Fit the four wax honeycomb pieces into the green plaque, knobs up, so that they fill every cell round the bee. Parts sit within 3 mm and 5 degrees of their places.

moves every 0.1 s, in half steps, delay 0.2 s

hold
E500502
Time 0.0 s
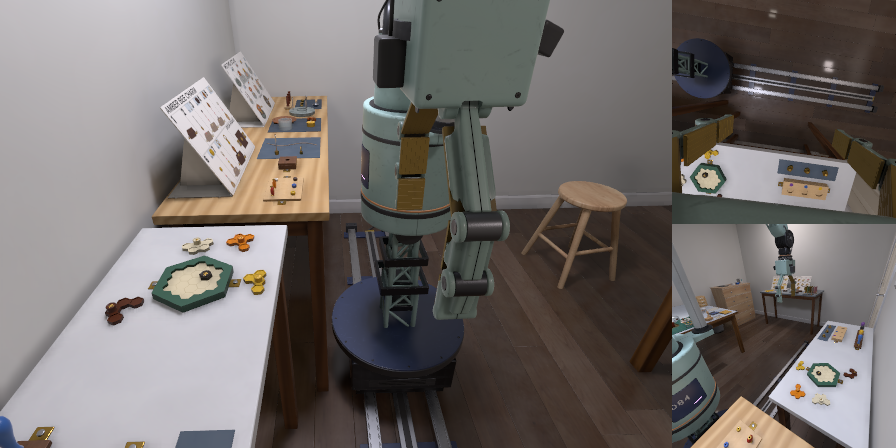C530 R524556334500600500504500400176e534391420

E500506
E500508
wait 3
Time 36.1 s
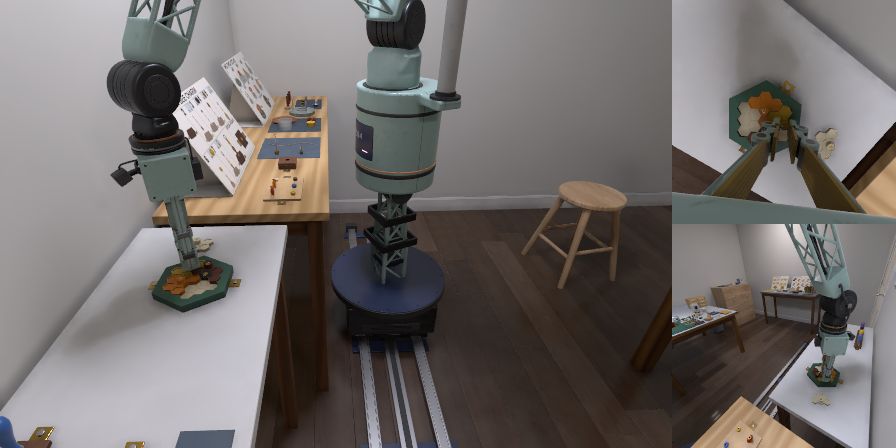C530 R422614415500600500451500587015e463435471

R496502498498506499500
R497502501497504501500
R499502502
R502502501500498500500
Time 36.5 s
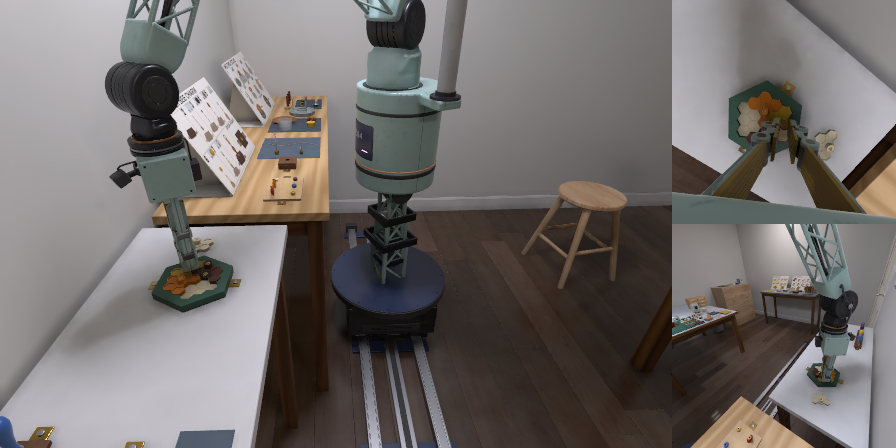C530 R422615415501600501451500587015e463435471

hold
hold
R500502500500500500510
R500502500500500500509
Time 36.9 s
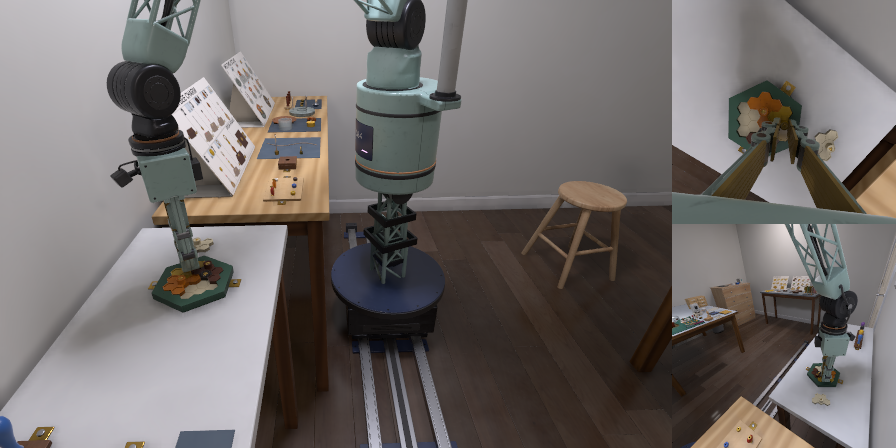C530 R422615415500600500451500587015e463435471

hold
hold
hold
hold
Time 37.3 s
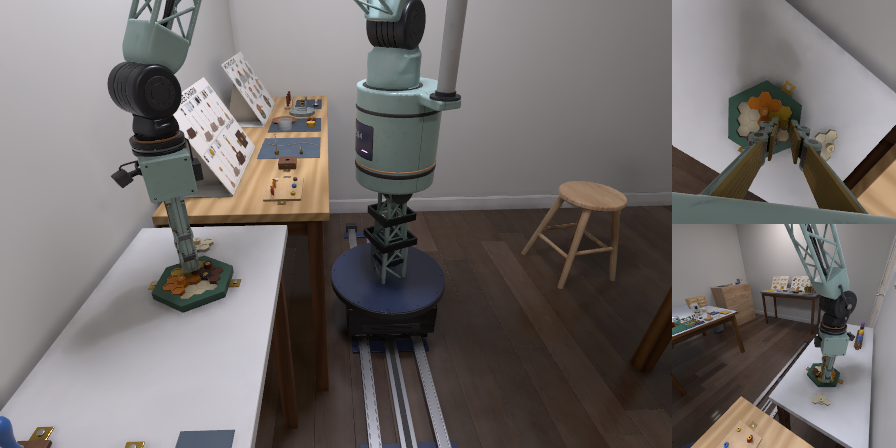C530 R422615415500600500451500587025e463435471

R501486503500500500540
R505472504500500500540
R514464508500500500540
R522466510500500500540
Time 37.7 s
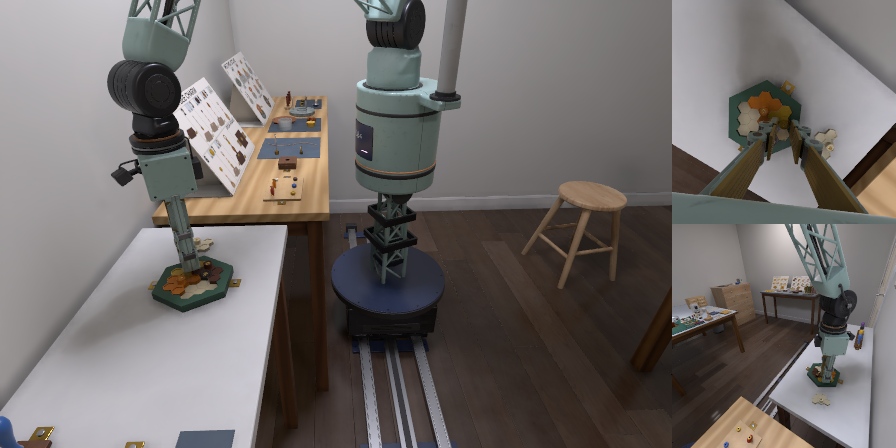C530 R422613416500600500451500587025e463434471

R520478509
R512490508
hold
R502498501501500498500
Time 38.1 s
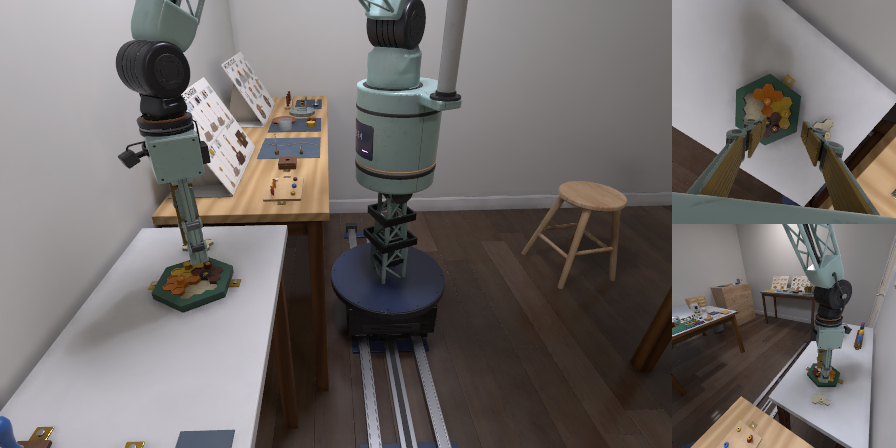C530 R426607417499600499451500587070e467427474

hold
hold
hold
hold
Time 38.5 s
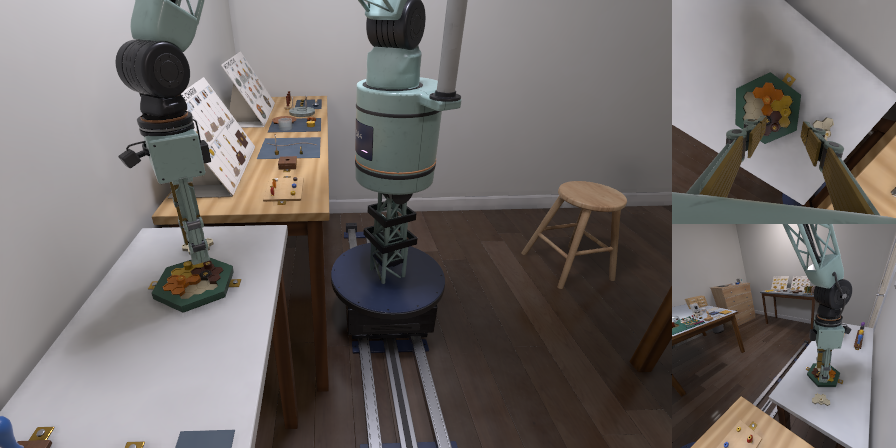C530 R426607418500600500451500587070e467427474

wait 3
R497496521
R493492545500498500500
R486492581
R482500604500496500500
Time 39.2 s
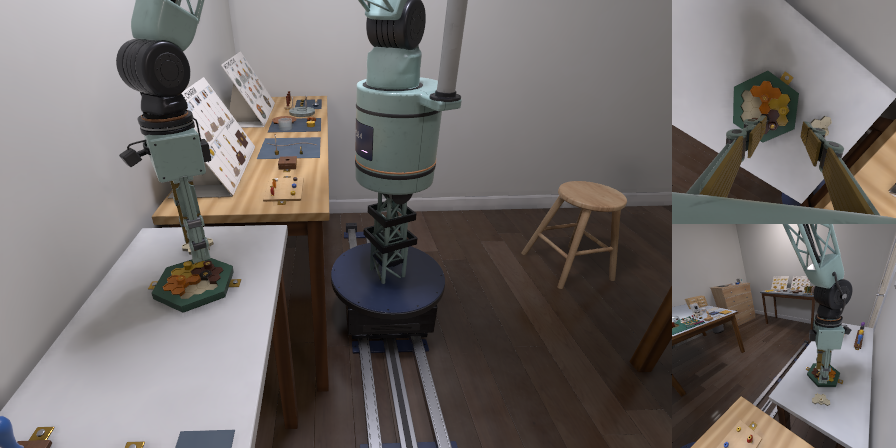C530 R426607421500600500451500587070e467426475

R482506604500496500500
R487510584501496498500
R491516549
R495516520
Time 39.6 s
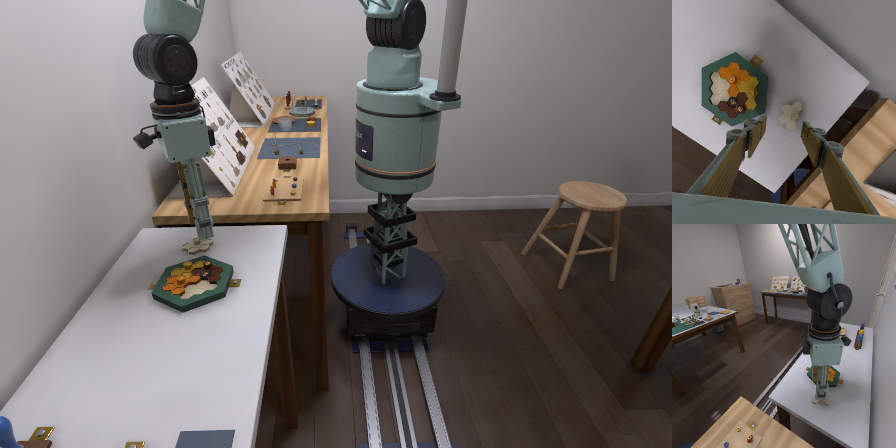C530 R422606439499600498449501586070e461420485

R501510503
R501504498
hold
hold
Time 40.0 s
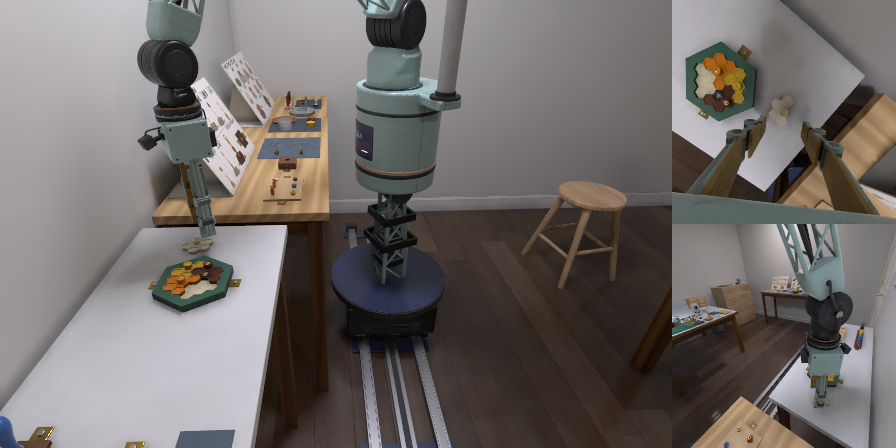C530 R421609445500600499448501585070e458420487

hold
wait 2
R492508494500500500460
R483518488500500500460
R482530487500500500460
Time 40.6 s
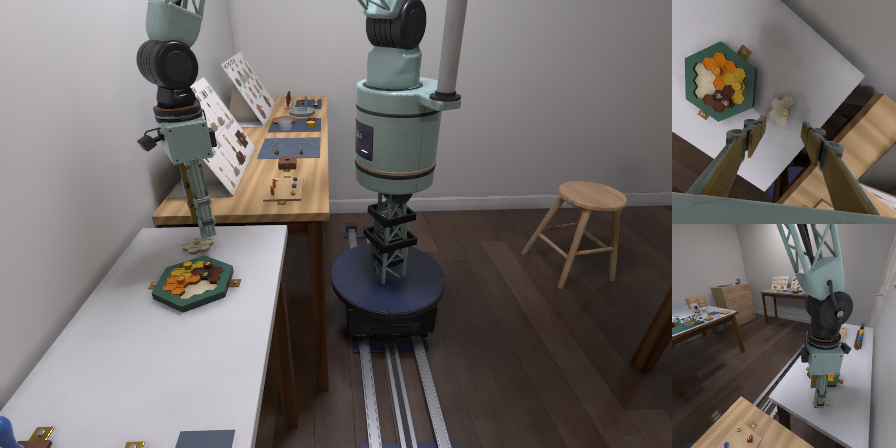C530 R421609445500600500448501585070e458421487

R485534489500500500460
R492526494499500502471
R495516498
R500504500499500502500
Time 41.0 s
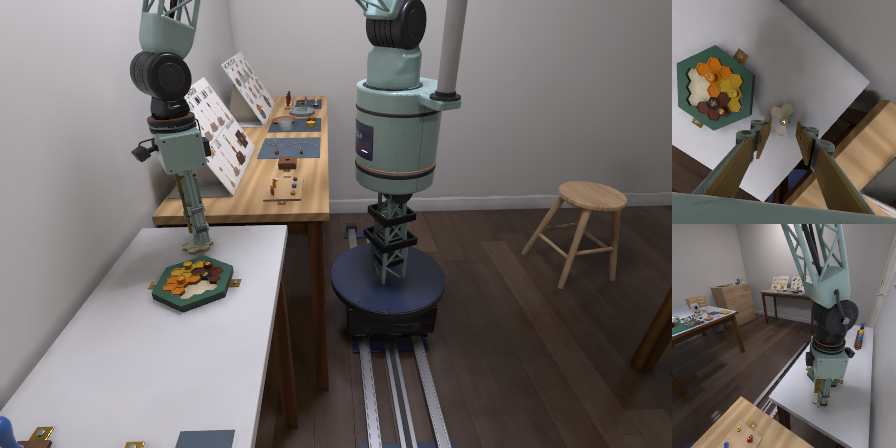C530 R418615443501600500448500585043e455427484

hold
hold
R500498500500500500472
hold
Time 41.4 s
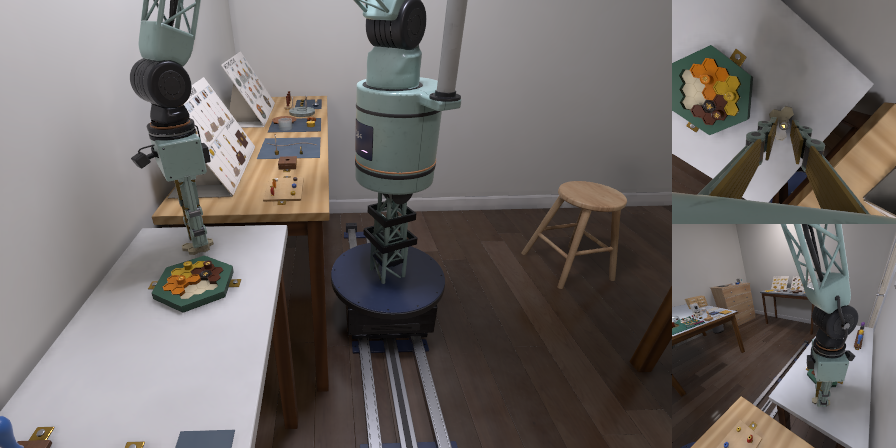C530 R417617442500600500448500585028e454428483

hold
hold
hold
hold
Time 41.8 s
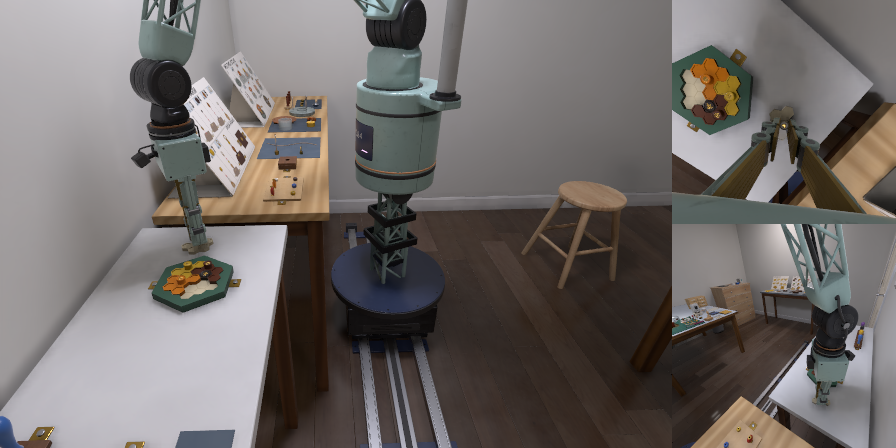C530 R417617442500600500448500585015e454428483

R501480498500502500500
R502460495500508500500
R506450481500534500500
R510458467500560500500
R512472459501572498500
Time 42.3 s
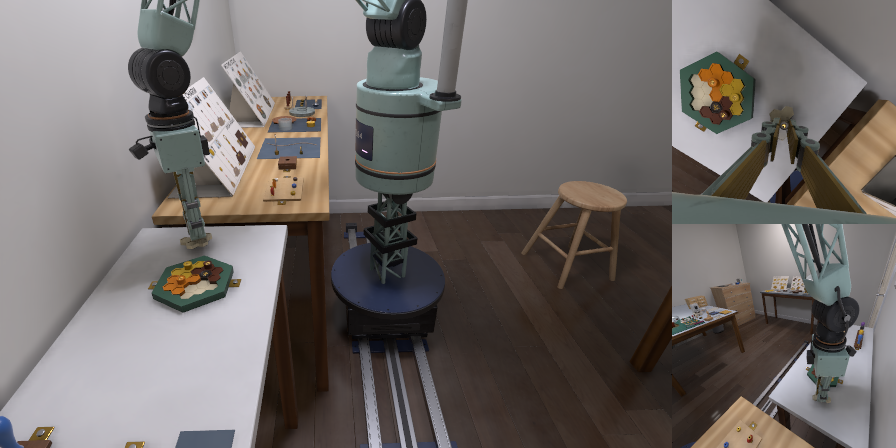C530 R418611442500600499453500588015e456425485

R513486460501574498500
R512498459500576500500
R514500460500574500500
R512498459497574501500
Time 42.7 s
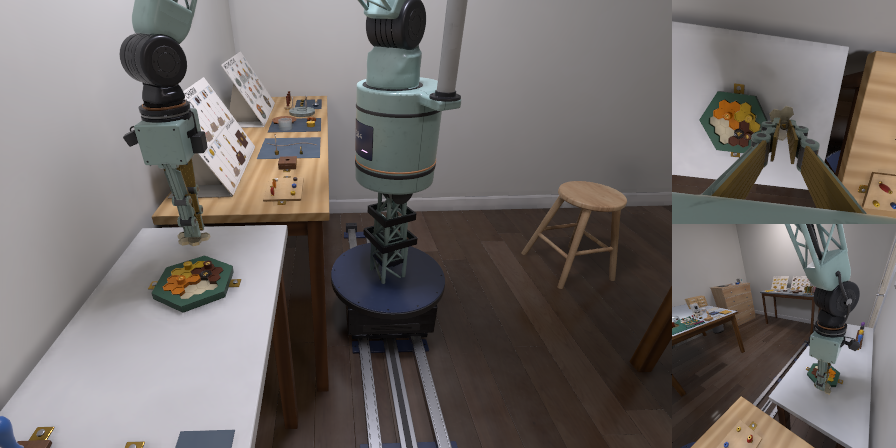C530 R420606433500600500505500600015e461422483

R512500459497574501500
R512500459498574499500
R510500458498574499500
R512500459498574499500
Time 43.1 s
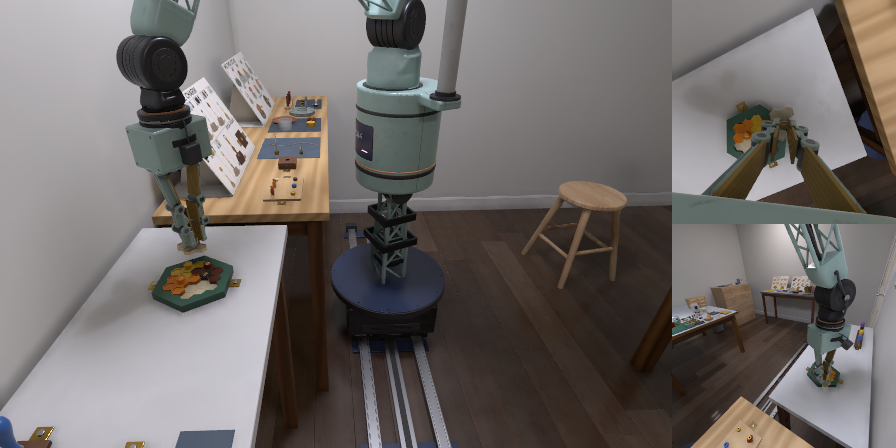C530 R423606424500600500558500581015e464424478

R513500460498574499500
R512500459500576500500
R510500458500578500500
R512500459498578499500
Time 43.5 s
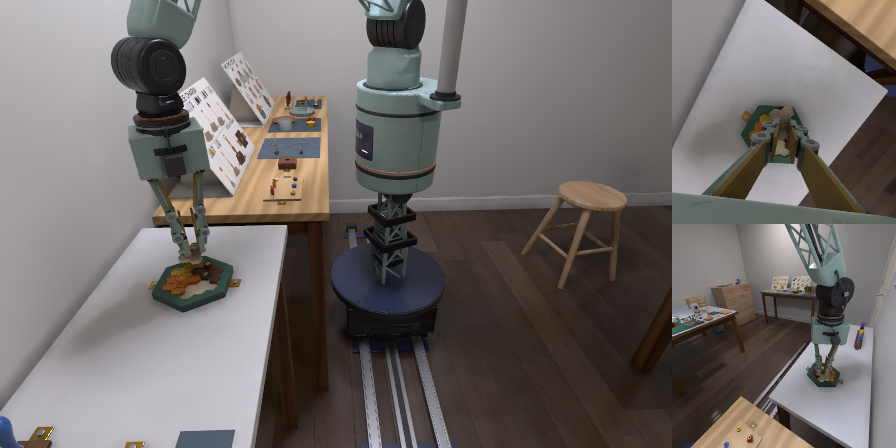C530 R426606416500600500593500538015e467427474

R512500459497576501500
R511502461497576501500
R511502461497578501500
R511504461498578499500
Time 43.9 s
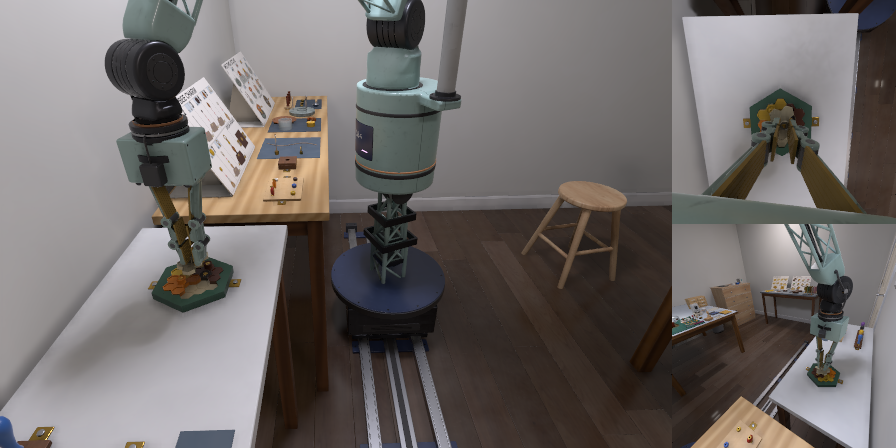C530 R428606407500600500598500480015e469430470

R512510464498570499500
R509522469500560500500
R505526480498540499500
R501522492497516501500
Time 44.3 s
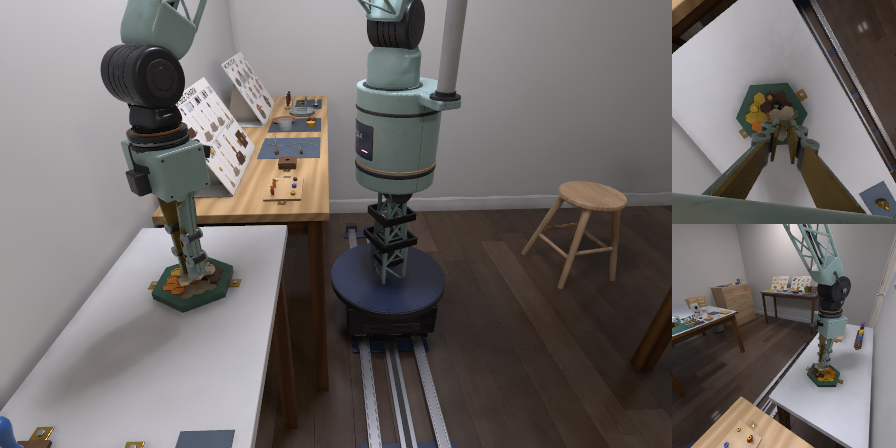C530 R431608399500600500573500431015e472434466

R501512498
hold
R500502500500500500500
hold
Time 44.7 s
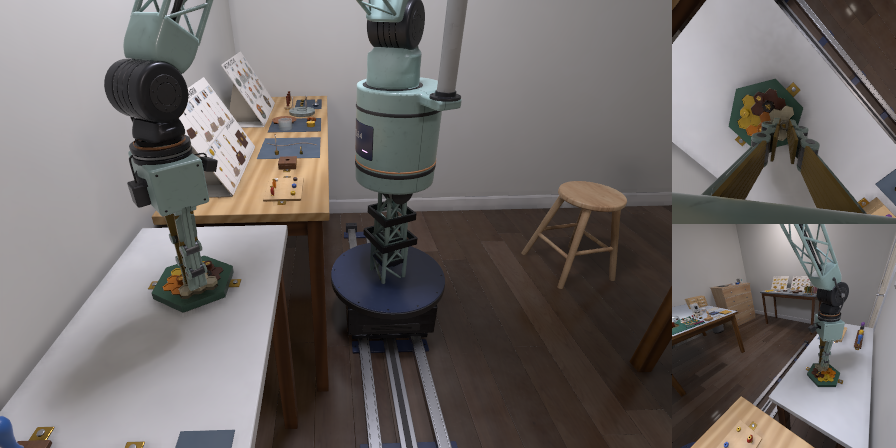C530 R431612397500600499564500423015e471438463

R500500500
hold
hold
R500500500500502500500
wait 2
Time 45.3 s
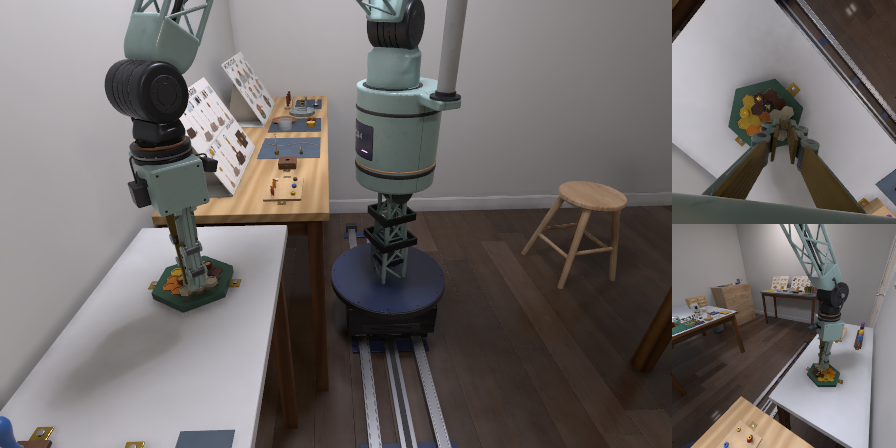C530 R431612397500600499564500423015e472438463

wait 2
R499502497
hold
R501504498
R502506501500502500500
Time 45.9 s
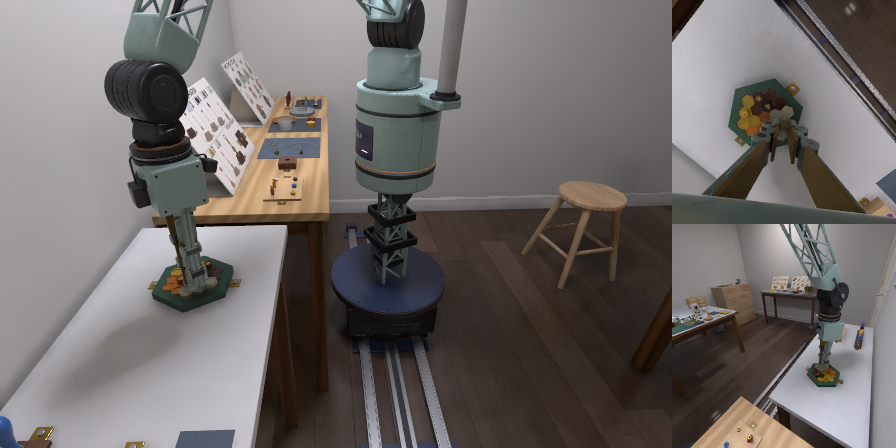C530 R431612397500600499563500422015e471438463

R500510500
R500510500
R500508500
R500506500
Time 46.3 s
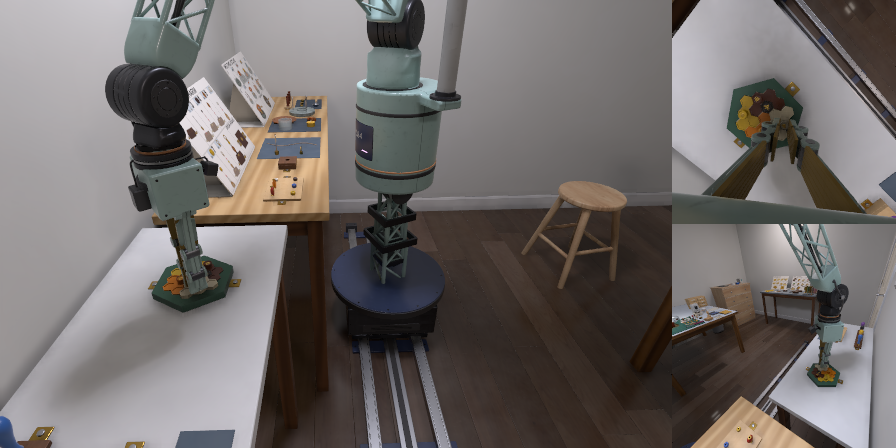C530 R431613397500600500562500422015e471439462

hold
hold
R500500500500500500510
hold
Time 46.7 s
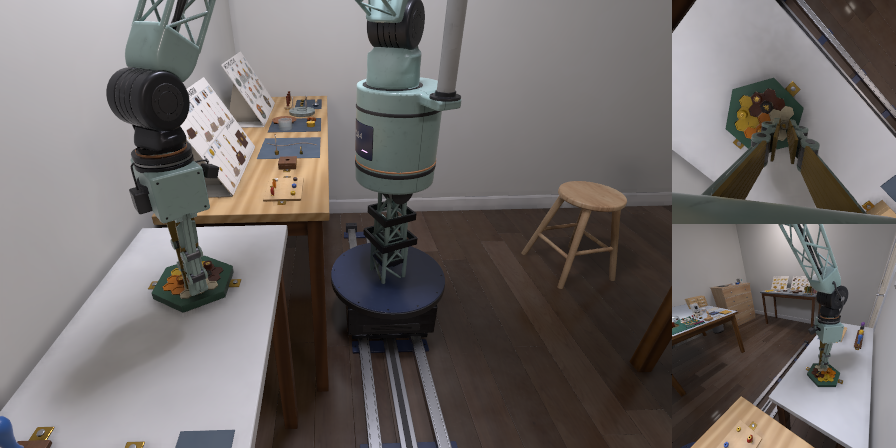C530 R431614397500600499562500422015e471440462

hold
hold
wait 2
R500484500
R500464500500500500540
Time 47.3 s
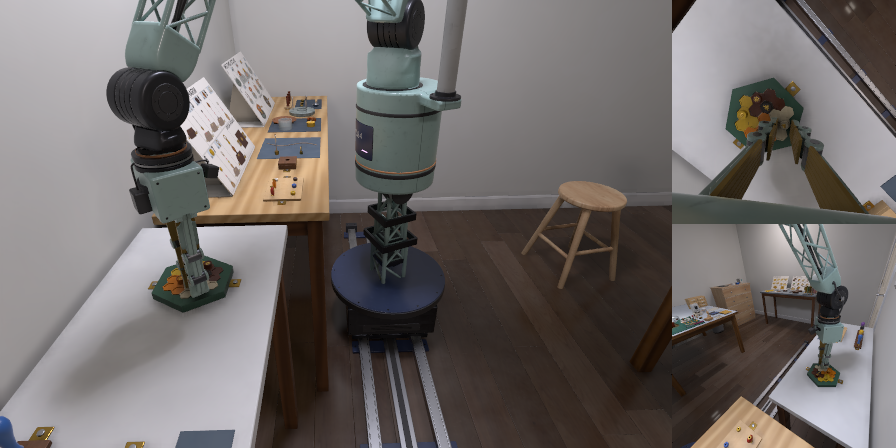C530 R431614397500600499562500422025e471440462

R496434498500500500540
R494418495501500498540
R490404493503500499540
R487406490503500499540
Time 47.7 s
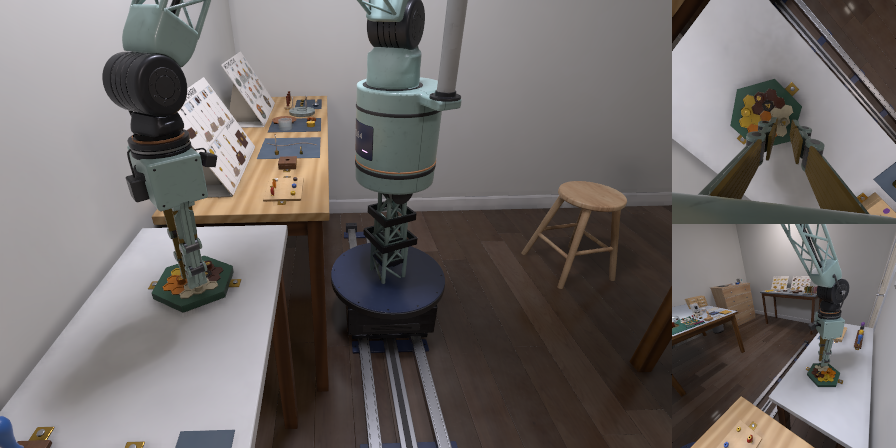C530 R431607396500600499562500422032e472435465

R487418490503500499540
R487438490501500498536
R493464492
R494480495
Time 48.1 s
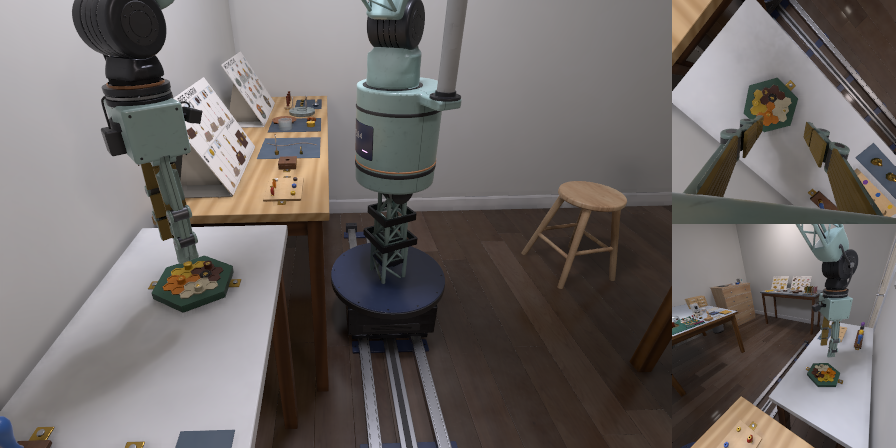C530 R428587395500600500562500422089e475425470

hold
hold
hold
R500500500
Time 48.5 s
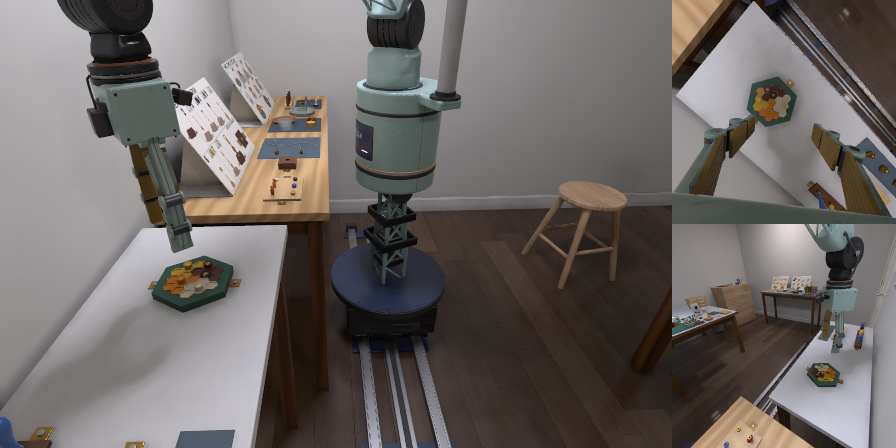C530 R427582394500600500562499422110e476423472

hold
hold
hold
hold
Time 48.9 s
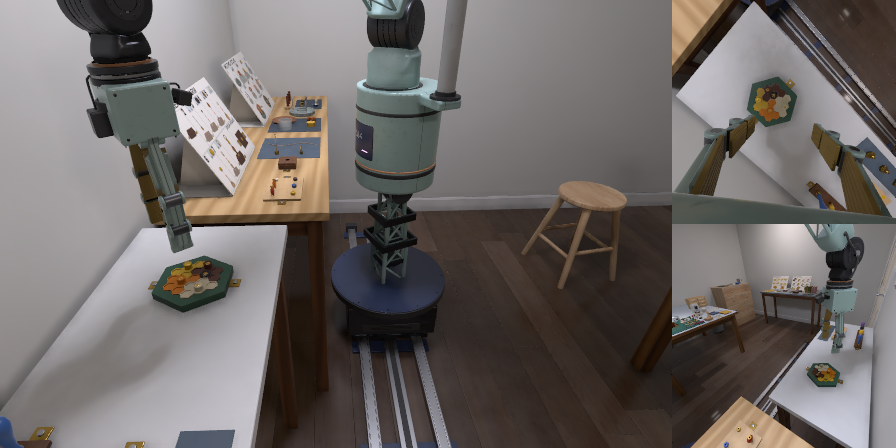C530 R427582394500600500562499422110e476423472

hold
hold
hold
hold
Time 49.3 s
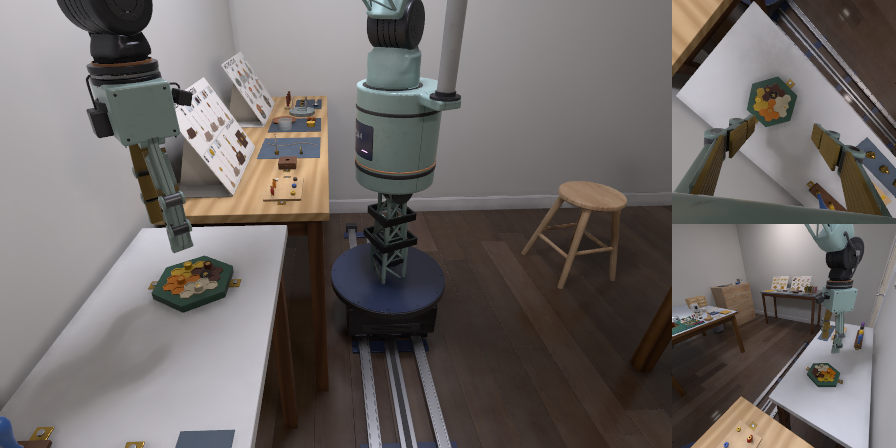C530 R427582394500600500562499422110e476423472

done
